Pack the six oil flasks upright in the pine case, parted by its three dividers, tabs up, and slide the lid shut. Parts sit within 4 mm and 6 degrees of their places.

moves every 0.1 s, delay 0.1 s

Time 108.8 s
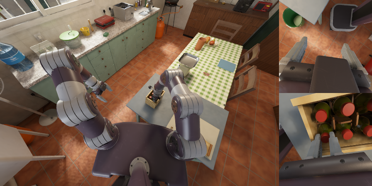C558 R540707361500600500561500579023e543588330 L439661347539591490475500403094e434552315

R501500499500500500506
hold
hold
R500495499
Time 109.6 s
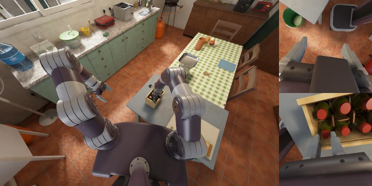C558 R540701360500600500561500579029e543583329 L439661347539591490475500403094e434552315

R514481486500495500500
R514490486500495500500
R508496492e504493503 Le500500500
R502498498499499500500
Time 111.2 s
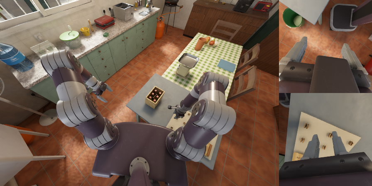C558 R583703317500600500504500600036e577576311 L439662347539591490475500403094e433553315

R538506464499484499500
R539507465499485499500
R539507465500485499500e526508465
R539507463499485499500
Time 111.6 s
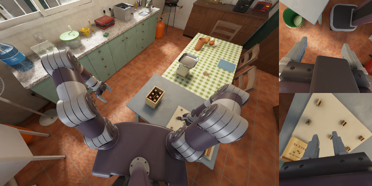C558 R599706301500600501480499598036e591579297 L439662347539591490475500403094e434553316

R539506463499485499500e526509466
R540506464499485499500
R539506464499485499500
R540506464499485499500
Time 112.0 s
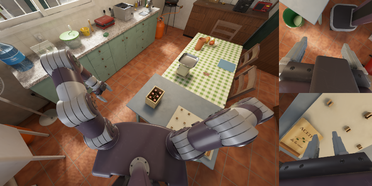C558 R615709285500600500458500591036e606582284 L439661347539591490475500403094e434553316

R540506463499485499500
R540507463500484499500
R540507464500484499500e526510468 Le500500499
R541507463499485499500e515513468
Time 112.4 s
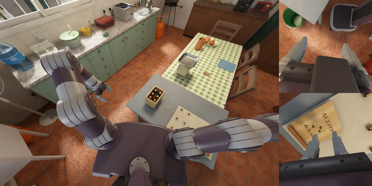C558 R631712269500600501438500578036e621586269 L439661347539591490475500403094e434553316

R540508465499486499500e505515470 Le499499501
R536511469501487499500
R525514475500490499500
R514515485499494499500
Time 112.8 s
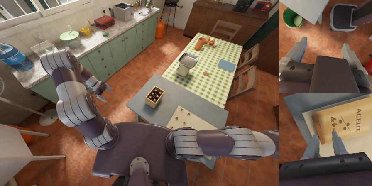C558 R646717255501600501423500564036e625593256 L439662347539591490475500403094e433553316

R507511494
hold
R500500499
hold
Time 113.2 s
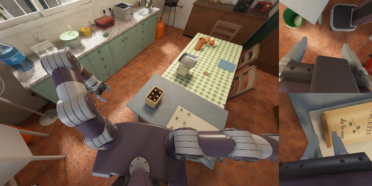C558 R649721252501600500421501561036e626598254 L439662347539591490475500403094e433553316

hold
hold
R499499500
R498499501
hold
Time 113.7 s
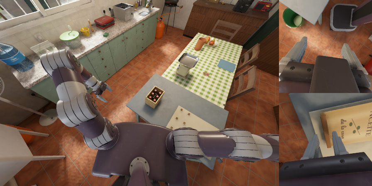C558 R649721252501600500421501561036e626598254 L439662347539591490475500403094e433553316

hold
hold
R499504500 Le501503497
R499509500
R499512500
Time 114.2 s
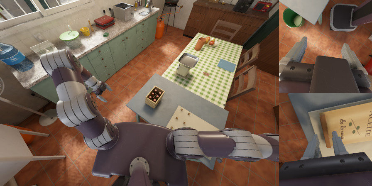C558 R649721252501600500421501561036e626598254 L439661347539591490475500403094e434552316

R500512500499499500500
R498510500
R499505500500500500500
R499502500
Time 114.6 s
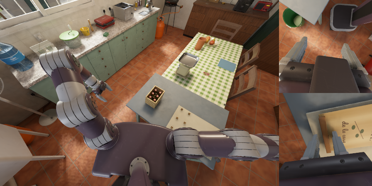C558 R648726253501600499421501561036e627603254 L439660347539591490475500403094e434552315

hold
hold
R499499499500500500464
hold
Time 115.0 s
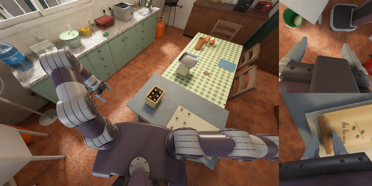C558 R648727253501600499421501561036e627604254 L439660347539591490475500403094e434552315

hold
hold
hold
hold
R500491500
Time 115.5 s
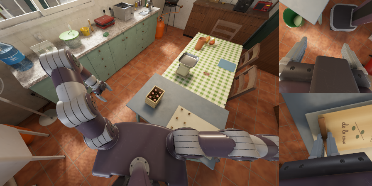C558 R648727252501600499421501561013e627604254 L439660347539591490475500403094e434552315

R499482501
R495471503500502500500
R490464508500504500500
R480467516500506501500
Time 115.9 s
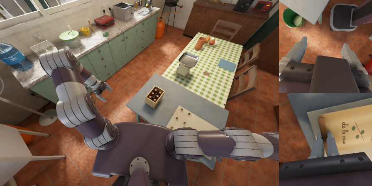C558 R647718254502600499422502563013e626596255 L439660347539592490475500403094e434552315

R470475524501510501500
R464482531501512501500
R460487534501513501500
R459488535501514501500
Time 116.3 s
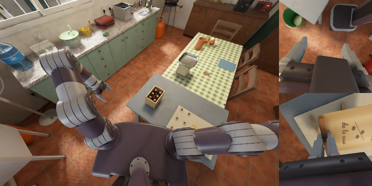C558 R635708265501600500432501574013e622583263 L439660347539592490475500403094e434552315

R458488534500515501500
R458488533500514501500
R459488533500514500500
R459489533500514500500
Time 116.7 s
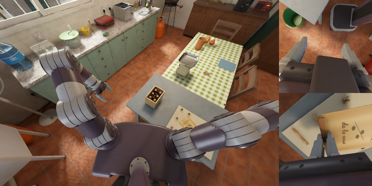C558 R617703281501600499450501587013e615577278 L439660347539592490475500403094e434552315

R457490532501515501500
R456490530501515501500
R455490529501515501500
R454491527501514501500
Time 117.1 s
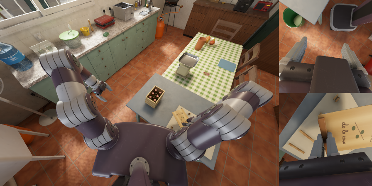C558 R598699295501600498471502596013e602572295 L439660347539592490475500403094e434552315

R452492525501514501500
R452493524501515501500
R451494522501515501500
R451494520502515501500
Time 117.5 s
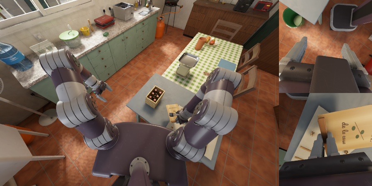C558 R578695306502600498493502600013e582569310 L439660347539592490475500403094e434552315

R450495519502515501500
R449496517501515501500
R449496516501515501500
R448497514501515502500
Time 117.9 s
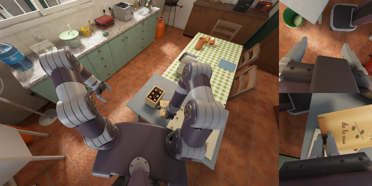C558 R555694315502600499515500599013e558567318 L439660347539591490475500403094e434552315

R448498513501515502500
R448498511501515501500
R447499510500514501500
R447500509500514502500
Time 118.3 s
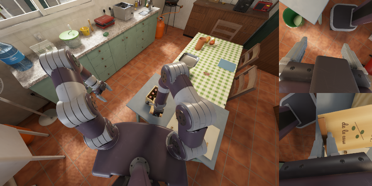C558 R532693320502600500537499593013e535566317 L439660347539591490475500403094e434552315

R447499508500514501500
R449498508500513501500
R455499508501512501500e470503492
R467498506501509501500e481503489
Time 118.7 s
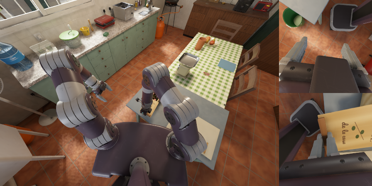C558 R511694323500600499555501583013e517567316 L440660347539591490475500403094e435552315

R480498503501505500500e489502493
R491499501e494502497
R498499500500501500500e498501499
Re500501500
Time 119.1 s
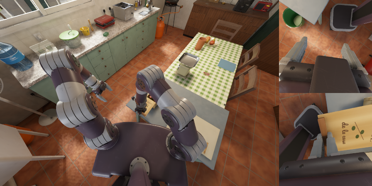C558 R503693325500600500560500580013e511568313 L440660347539591490475500403094e435552315

hold
R500500499
R501502499
R501504499
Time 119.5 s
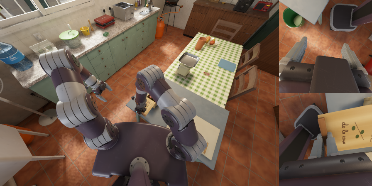C558 R502693325500600500561500579013e511568313 L440660347539591490475500403094e435552314

R502505500
R502505500
R501504499
R501504499
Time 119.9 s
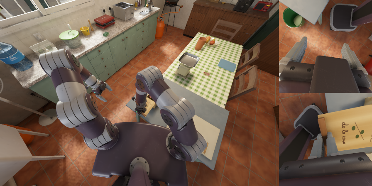C558 R503696325500600500561500579013e511570314 L440660347539591490475500403094e435552314

R501505500
R501505500
R502504500
R503503501
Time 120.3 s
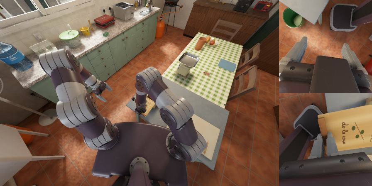C558 R503698325500600500561500579013e510572315 L440660347539591490475500403094e435552315

R503503502
R503503502
R504501503
R504500503
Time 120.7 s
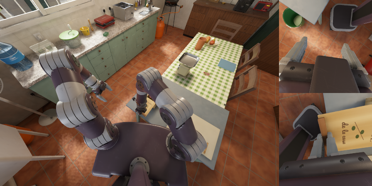C558 R504700327500600500561500579013e511574316 L440660347539591490475500403094e435552314

R504499503
R505499504
R505499504
R504499504
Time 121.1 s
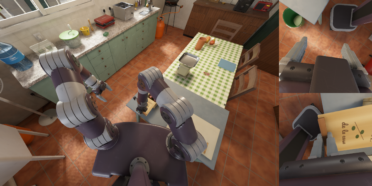C558 R506700328500600500561500579013e513574317 L440660347539591490475500403094e435552315

R503499504501500500500
hold
R502499500
hold
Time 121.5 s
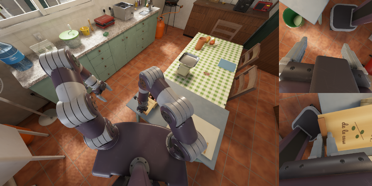C558 R506700330500600500561500579013e514575318 L440660347539591490475500403094e435552314

R501499499
hold
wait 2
R502499499
hold
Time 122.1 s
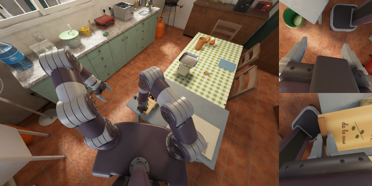C558 R507700330500600500561500579013e514575318 L440660347539591490475500403094e435552314

hold
R501499500
R505499504
R509499510
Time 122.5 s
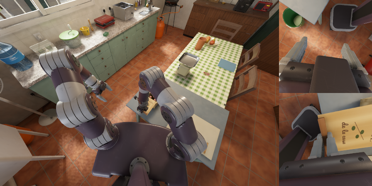C558 R507700330500600500561500579013e514575318 L440660347539591490475500403094e435552314

R513499517
R517499522
R519499522
R519499523
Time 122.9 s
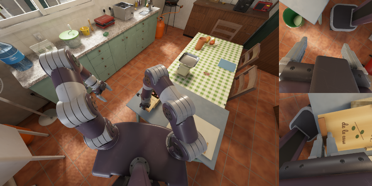C558 R513700338500600500561500579013e520575322 L440660347539591490475500403094e435552314

R519499523
R519499523
R519499523
R519499522
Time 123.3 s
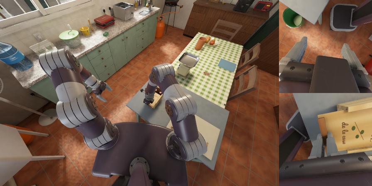C558 R521700349500600500561500579013e528577326 L440660347539591490475500403094e435552314

R518499520
R515499518
R510499513
R506499507500500500500
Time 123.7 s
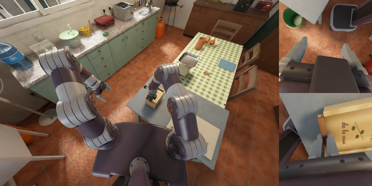C558 R528700357500600500561500579013e534579330 L439660347539591490475500403094e434552314

R505499504
R504499503
hold
hold
